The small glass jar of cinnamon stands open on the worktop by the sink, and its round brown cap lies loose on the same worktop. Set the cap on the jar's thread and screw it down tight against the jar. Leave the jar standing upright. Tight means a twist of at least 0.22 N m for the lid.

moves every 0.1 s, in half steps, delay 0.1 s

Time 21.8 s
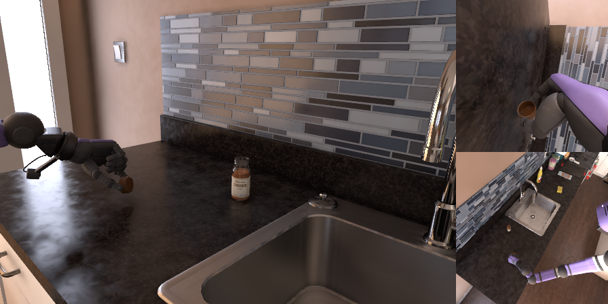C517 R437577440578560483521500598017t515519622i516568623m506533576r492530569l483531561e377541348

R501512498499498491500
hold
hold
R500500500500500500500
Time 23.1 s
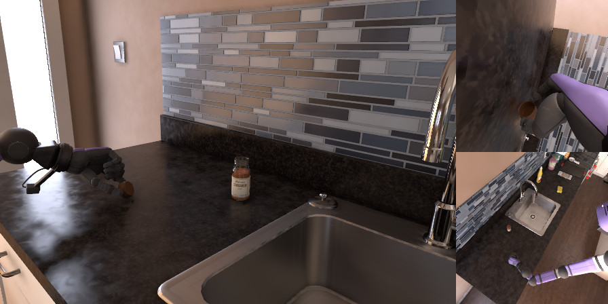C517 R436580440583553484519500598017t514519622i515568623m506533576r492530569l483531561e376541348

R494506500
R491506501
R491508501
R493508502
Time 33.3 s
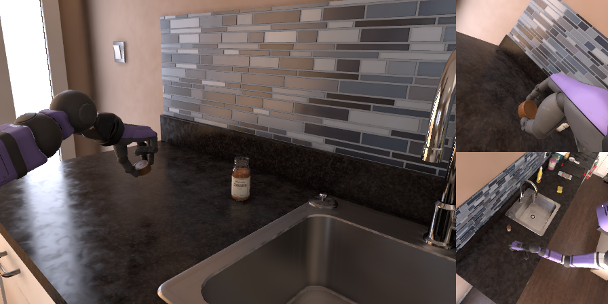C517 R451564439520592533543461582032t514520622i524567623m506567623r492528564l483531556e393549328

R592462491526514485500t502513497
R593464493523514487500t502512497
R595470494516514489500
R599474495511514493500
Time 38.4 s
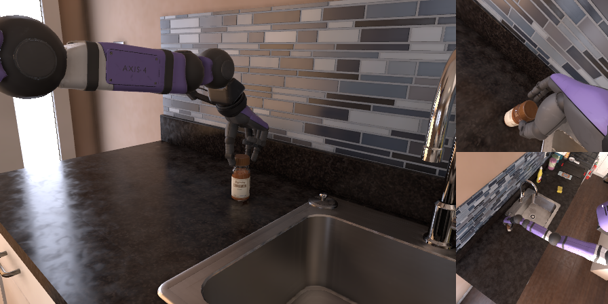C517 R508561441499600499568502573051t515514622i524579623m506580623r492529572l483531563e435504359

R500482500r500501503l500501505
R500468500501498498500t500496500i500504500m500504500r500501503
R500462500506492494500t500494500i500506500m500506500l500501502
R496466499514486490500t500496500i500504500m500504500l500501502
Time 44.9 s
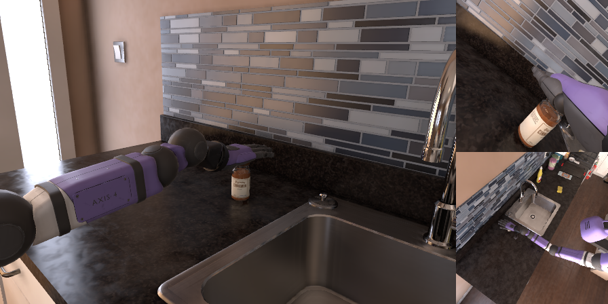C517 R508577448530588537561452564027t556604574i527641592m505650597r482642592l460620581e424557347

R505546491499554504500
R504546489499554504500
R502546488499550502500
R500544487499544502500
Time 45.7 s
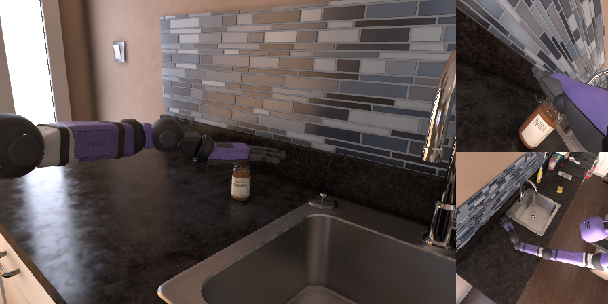C517 R513577447546588513586453517027t556604574i527641592m505650597r482642592l460620581e416536371

hold
hold
R494526494
R495510496
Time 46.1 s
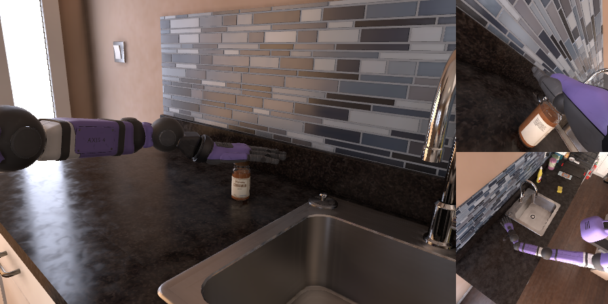C517 R512577447545588512587453517027t556604574i527641592m505650597r482642592l460620581e417534372

R496500499
R497492501501498498500
R497490503503486499500
R494494504502474501500
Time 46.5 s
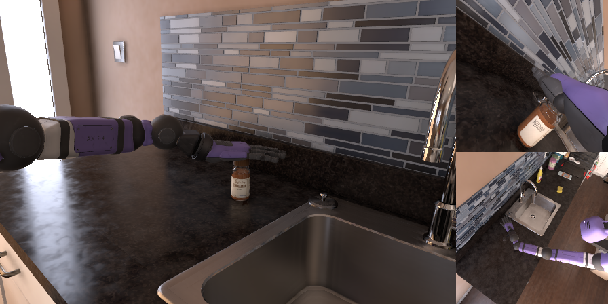C517 R512576448545589513586454520027t556604574i527641592m505650597r482642592l460620581e416536371

R492498497500466500500
R491498501501462498500
R489498503503452499500
R487500502502442501500
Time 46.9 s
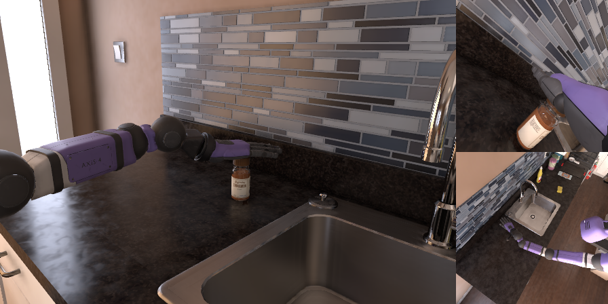C517 R510575448541588523580453539027t556604574i527641592m505650597r482642592l460620581e416547363

R488500498502438501500
R486500497502438501500
R486502497502438501500
R487502496502436501500
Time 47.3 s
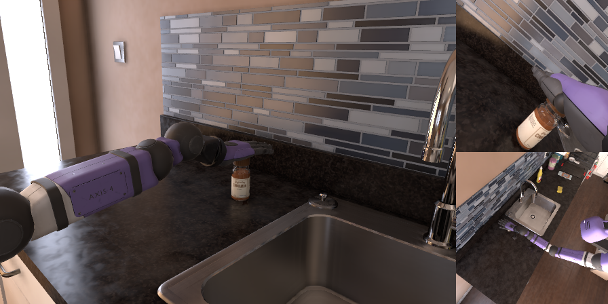C517 R507575448528588537556453568027t556604574i527641592m505650597r483642592l460620581e423556349

R487502494501438503500
R490502492501448503500
R492504493501458503500
R491504495501462503500
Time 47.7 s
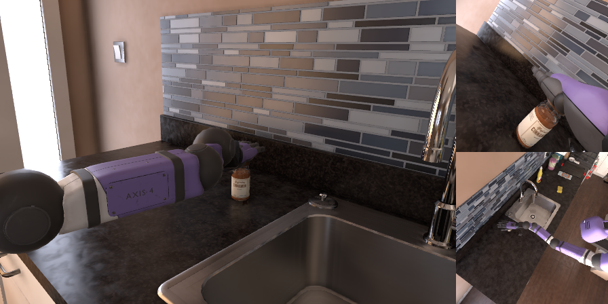C517 R504576447512588545526453584027t556604574i527641592m505650597r483642592l460620581e437548343

R493506496501468504500
R495510496501480504500
R495518496
R491528495501498504500
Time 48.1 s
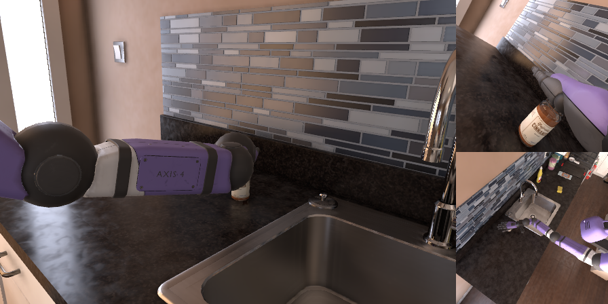C517 R502577447503588547510453587027t556604574i527641592m505650597r483642592l460620581e448533344

R489536494500504506500
R491538495498516506500
R493538496498526506500
R495538496498532506500
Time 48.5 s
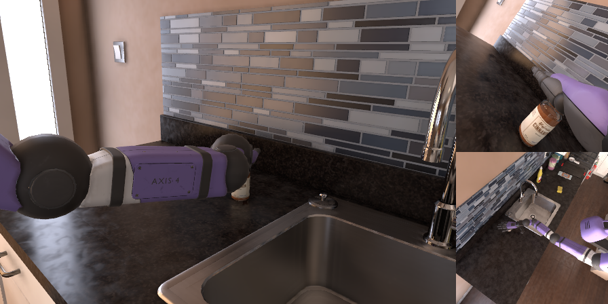C517 R503577447506588547516452587027t556604574i527641592m505650597r483642592l460620581e445537343

R498540499500538506500
R500540500500548506500
R503540499500552506500
R503540497500554506500
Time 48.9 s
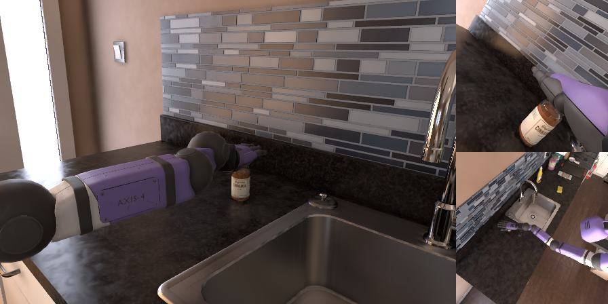C517 R505577448518588544539453579027t556604574i527641592m505650597r483642592l460620581e433551343

R506540496501552504500
R506540496501554504500
R507540492501554504500
R507540492499554504500
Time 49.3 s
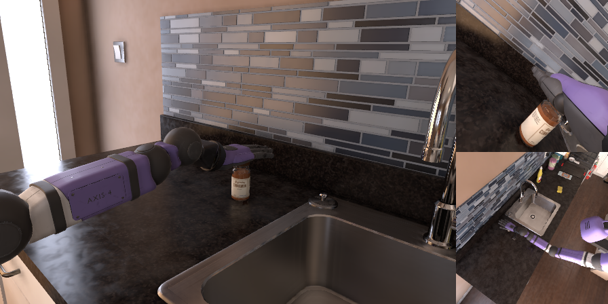C517 R508577448532588535565453560027t556604574i527641592m505650597r483642592l460620581e422557348

R508540488499554502500
R506540487499552502500
R505540485499548502500
R505538485499544504500
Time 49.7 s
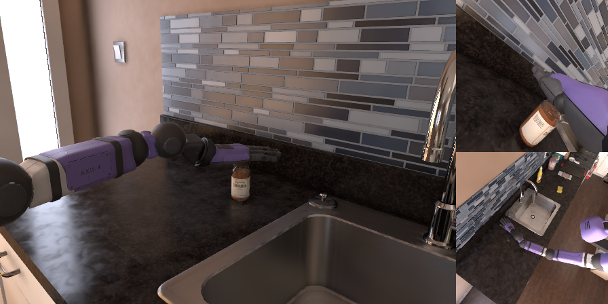C517 R510577448543588522581452534027t556604574i527641592m505650597r483642592l460620581e416550360

R501538484499536502500
R499536485499522502500
hold
R494536485
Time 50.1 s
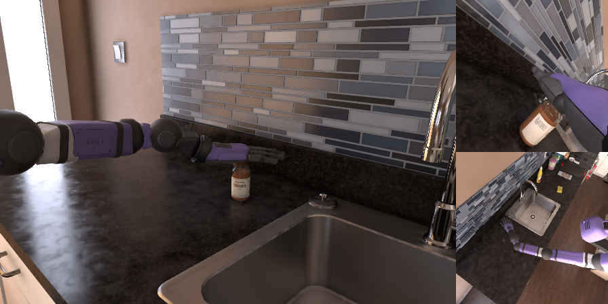C517 R512577447546588512587453517027t556604574i527641592m505650597r483642592l460620581e416534372

hold
hold
R498522493502502501500
R501510498
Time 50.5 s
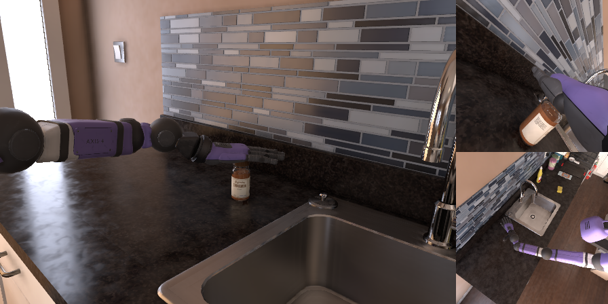C517 R512577447545588512587453517027t556604574i527641592m505650597r483642592l460620581e416534372

R503500499
R501492498502498501500
R497492501502486501500
R495494503502474501500
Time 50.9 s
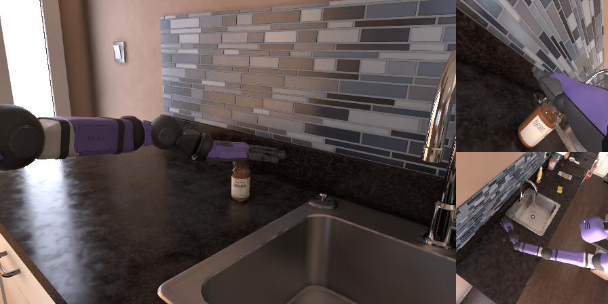C517 R512576447545589513587454518027t556604574i527641592m505650597r483642592l460620581e417533373

R492498499502466501500
R491496501503462499500
R489498503503452499500
R487500502502442501500
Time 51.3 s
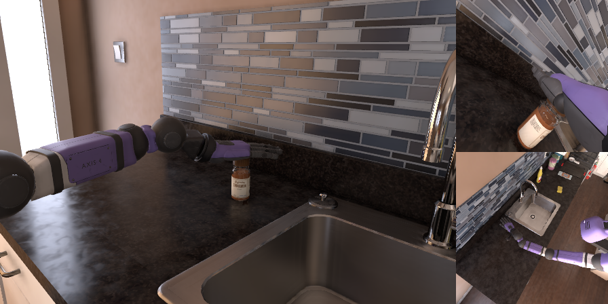C517 R510575448540588524580453538027t556604574i527641592m505650597r483642592l460620581e417548362

R486502497500438500500
R486500497500436500500
R486500497502436501500
R487500494501436503500
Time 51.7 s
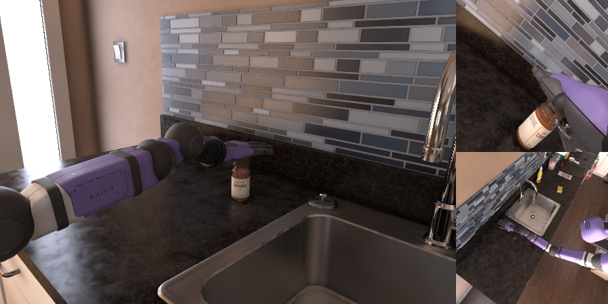C517 R506575449528589537556454569027t556604574i527641592m505650597r483642592l460620581e423556349

R487502494501438503500
R489502494503448503500
R491504495503460503500
R493506496501464503500
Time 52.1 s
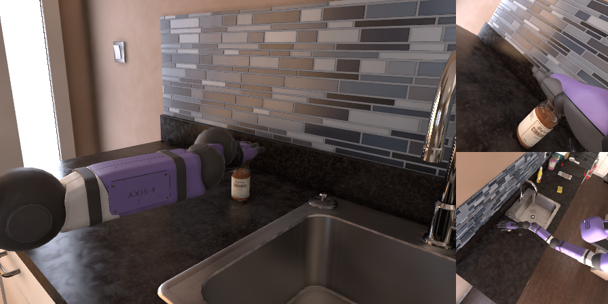C517 R504576448511588546526453585027t556604574i527641592m505650597r483642592l460620581e437547343

R493506496499468502500
R497508495501480504500
R493518496
R491526495501500504500
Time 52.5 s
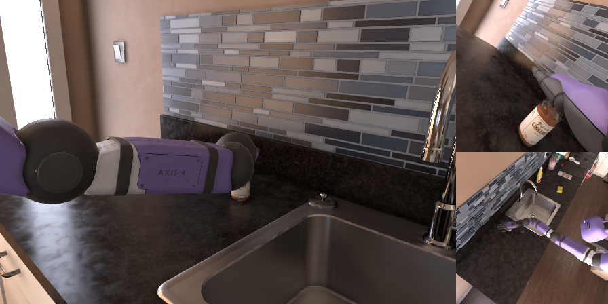C517 R502577447502588547511453588027t556604574i527641592m505650597r483642592l460620581e448533344

R489536494500504506500
R491538495500514506500
R493538496498524506500
R493538496498528506500
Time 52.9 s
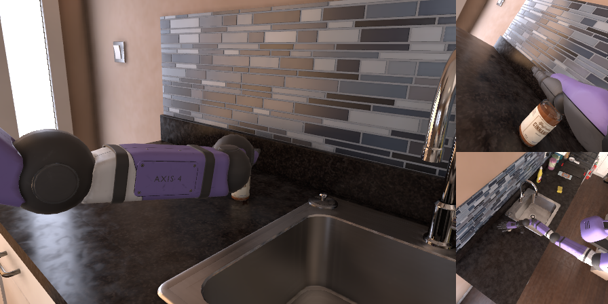C517 R503577447505588548515452586027t556604574i527641592m505650597r483642592l460620581e446536344

R496538499500534506500
R498540499500544506500
R500540500500552506500
R503540499500554506500
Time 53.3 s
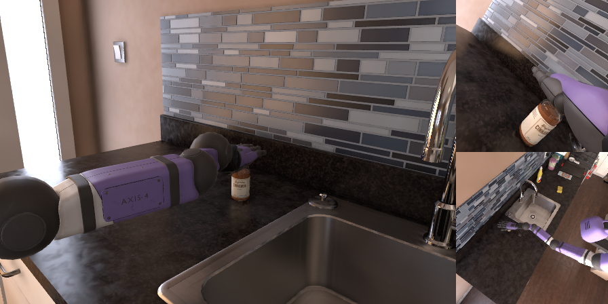C517 R505577448516588544537453580027t556604574i527641592m505650597r483642592l460620581e435550343

R503540497501554504500
R506540496501552504500
R506540494501552504500
R507540492501554504500
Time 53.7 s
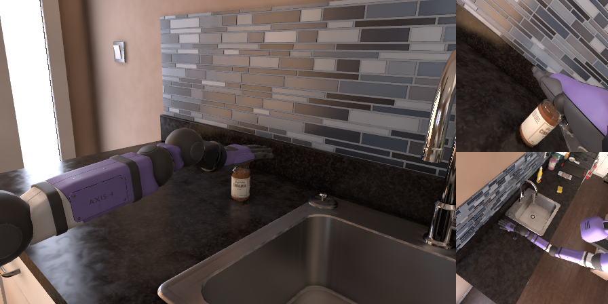C517 R507577449531588536563453562027t556604574i527641592m505650597r483642592l460620581e422557348

R506540489499554504500
R506540487499554504500
R506540487499550502500
R504540487499544502500
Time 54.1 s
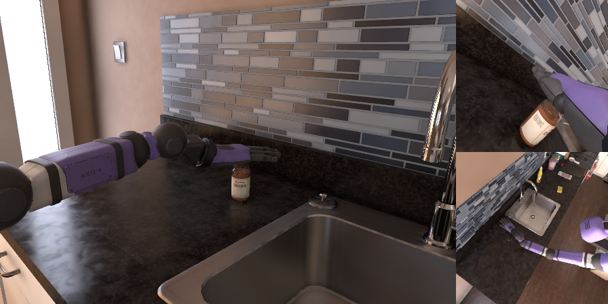C517 R510578448541588523581453535027t556604574i527641592m505650597r483642592l460620581e416551359

R503538484499540502500
R499538483499528502500
hold
R494538485501504503500
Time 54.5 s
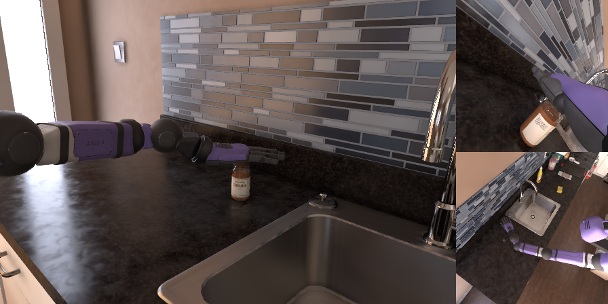C517 R512578447546588513586453517027t556604574i527641592m505650597r483642592l460620581e416536372

hold
hold
hold
R496524492
R499510497
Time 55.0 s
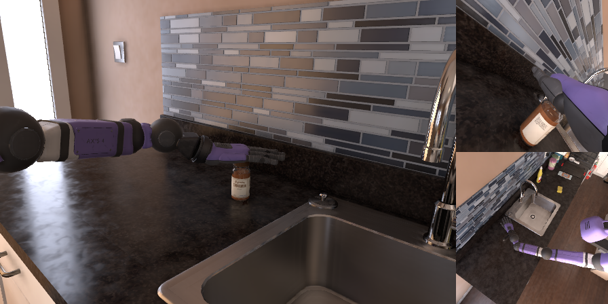C517 R512578447545588513587453516027t556604574i527641592m505650597r483642592l460620581e416534372

R501500498
R502492501502498501500
R497492501502486501500
R495494503503474499500
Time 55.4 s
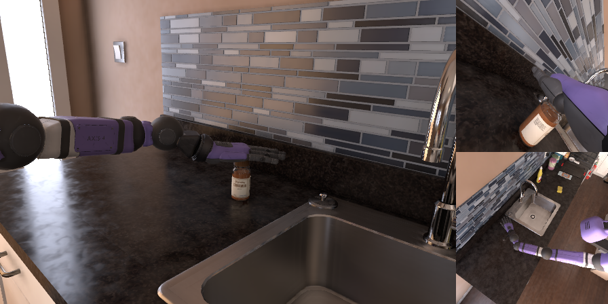C517 R512577447544589513587454517027t556604574i527641592m505650597r483642592l460620581e417533373

R492500497501466498500
R491498501501462498500
R490496505502452501500
R487498502502442501500
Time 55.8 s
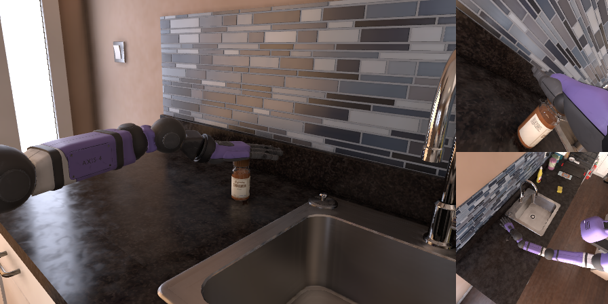C517 R510576448541588522581453535027t556604574i527641592m505650597r483642592l460620581e417548362

R487500496500438500500
R484502497500438500500
R484502497502436501500
R487502496501434503500
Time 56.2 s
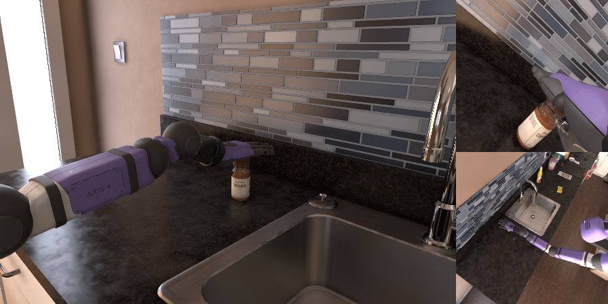C517 R507576449530589536560454565027t556604574i527641592m505650597r483642592l460620581e423556349

R488502492501438503500
R489502494503450503500
R491504495503460503500
R493504496501464503500
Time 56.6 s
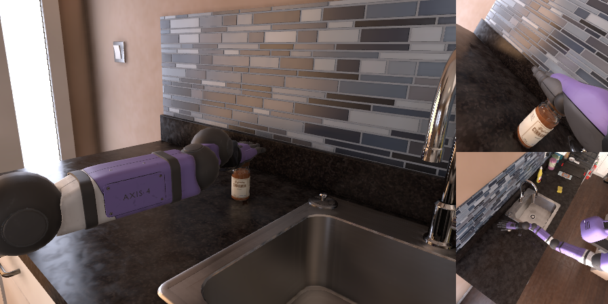C517 R504576448513588545529453584027t556604574i527641592m505650597r483642592l460620581e437548343

R495502496499468502500
R495510496501480504500
R495518496
R491530495500500506500
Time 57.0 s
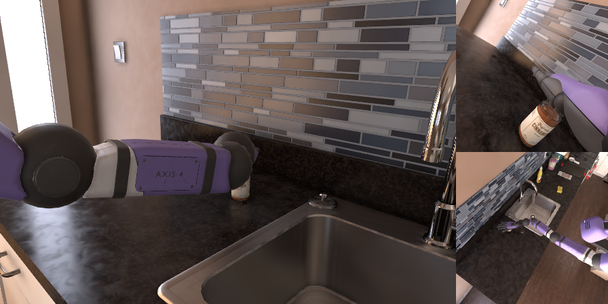C517 R502577447502588547511453588027t556604574i527641592m505650597r483642592l460620581e447533344

R488540492499504508500
R490544492499512508500
R490546492497522508500
R490548492497528508500
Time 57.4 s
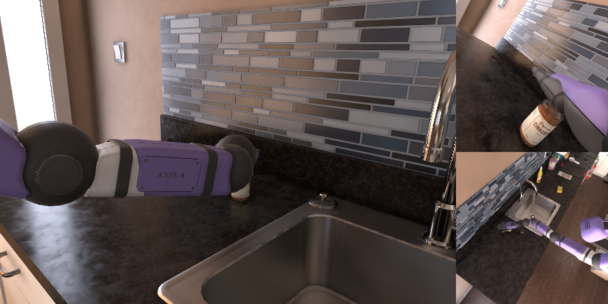C517 R503578447503588548513452587027t556604574i527641592m505650597r483642592l460620581e446535344

R493550496499534508500
R495550496501542509500
R497556495501548509500
R496566492501550509500
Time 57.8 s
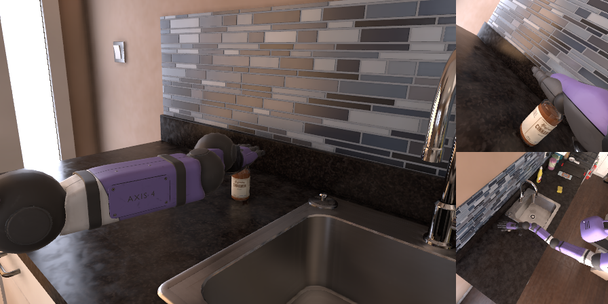C517 R504578448514588545533453582027t556604574i527641592m505650597r483642592l460620581e435550343

R497572491501552509500
R498572487499552508500
R499572485499552508500
R501572484500552506500
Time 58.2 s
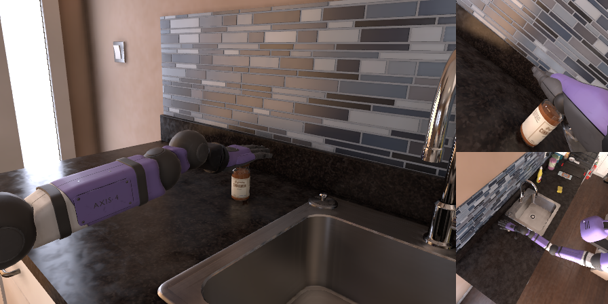C517 R507578449528588539558452566027t556604574i527641592m505650597r483642592l460620581e423557347

R497572482500544506500
hold
hold
R489570482503504505500
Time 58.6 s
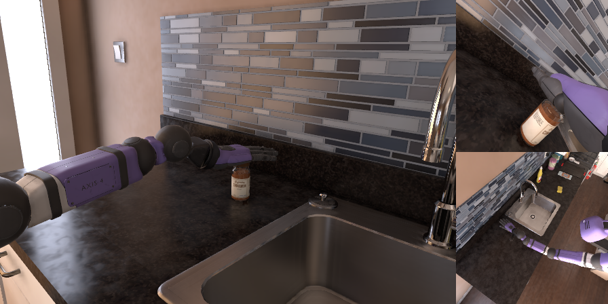C517 R509578448537588529574453548027t556604574i527641592m505650597r483642592l460620581e417555354

hold
hold
R492572480503518505500
R494572479503532505500
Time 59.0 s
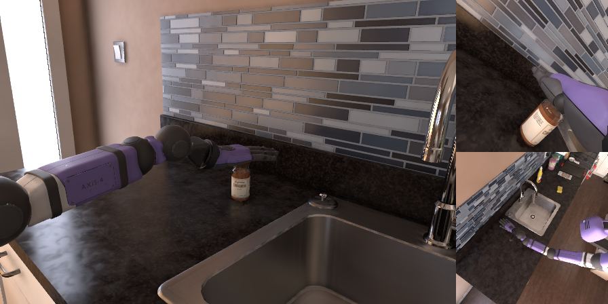C517 R509578448537588529574453548027t556604574i527641592m505650597r483642592l460620581e417554356

R496572480503538505500
R497570476503540503500
R497570476501540503500
R496568473501538503500
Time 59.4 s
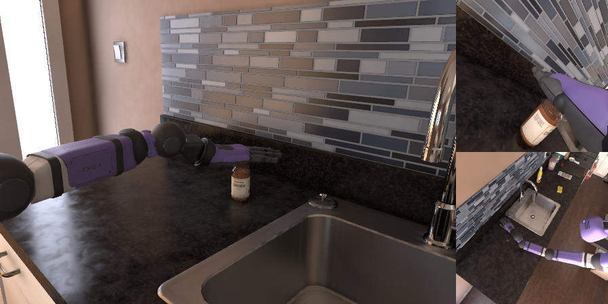C517 R511578448542588521582453531027t556604574i527641592m505650597r483642592l460620581e416547363

R492568472501526503500
hold
hold
hold
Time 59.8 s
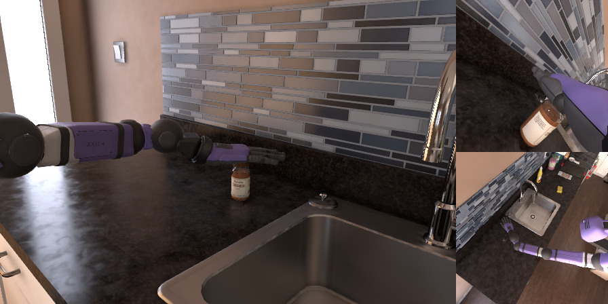C517 R512578447545588514587453517027t556604574i527641592m505650597r483642592l460620581e416536371

R489552482502502501500
R492536487502500501500
R496520492
R501504498504500499500
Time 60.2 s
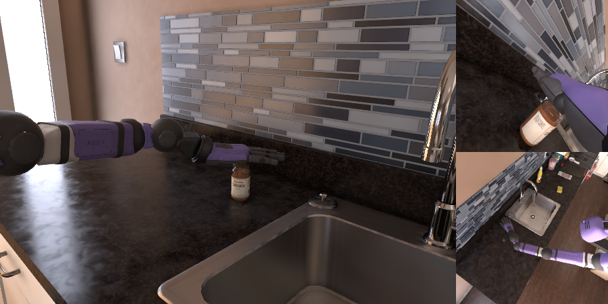C517 R512578447544589513587454518027t556604574i527641592m505650597r483642592l460620581e416536372

R501494498504504499500
R501482496503506499500
R499458497503504497500
R496436494503498497500
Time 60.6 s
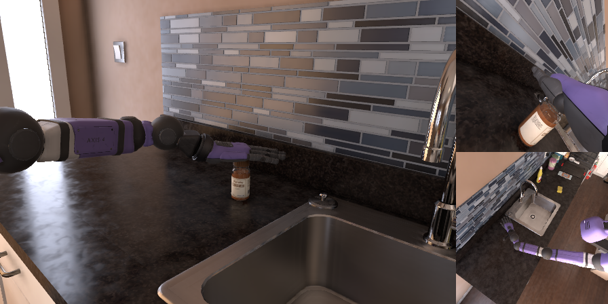C517 R512576447544589513587454517027t556604574i527641592m505650597r483642592l460620581e417534372

R488426485502492494500
R482420477501488492500
R473420468502482488500
R467420459503478486500
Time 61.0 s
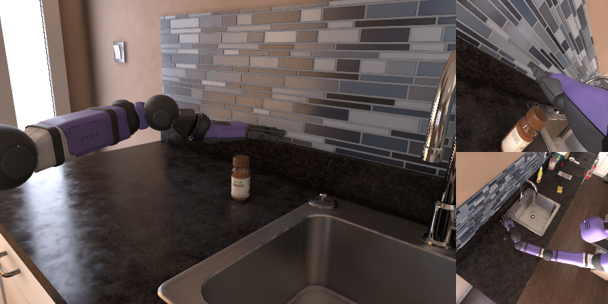C517 R510561445547587516585451521027t556604574i527641592m505650597r483642592l460620581e414541369

R458428448503474484500
R454434442503474484500
R452450442502478488500
R455466447501484490500
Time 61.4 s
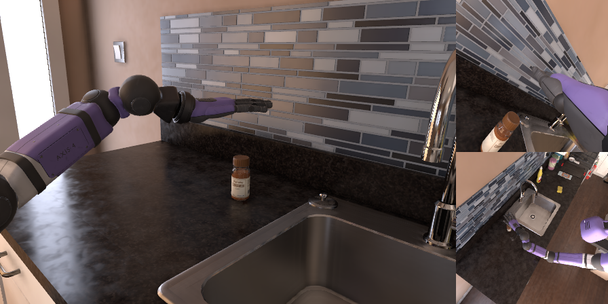C517 R502546435552581526574442533027t556604574i527641592m505650597r483642592l460620581e410556358

R465480461
R476494471501496498500
R487498487
hold
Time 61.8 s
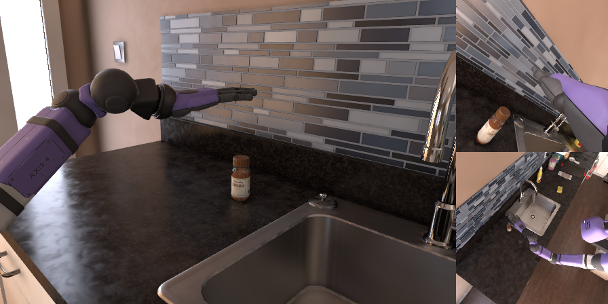C517 R494541427554579531569438538027t556604574i527641592m505650597r483642592l460620581e407563351

hold
hold
hold
R500500500
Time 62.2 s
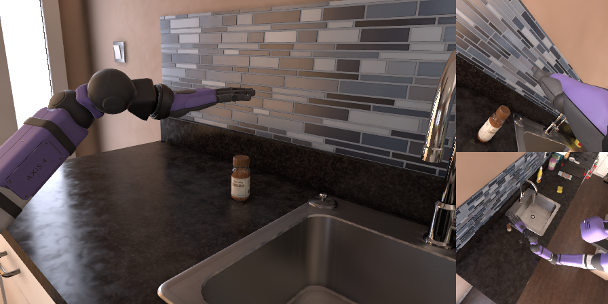C517 R494541426553579531569438539027t556604574i527641592m505650597r483642592l460620581e406564351

hold
hold
hold
hold
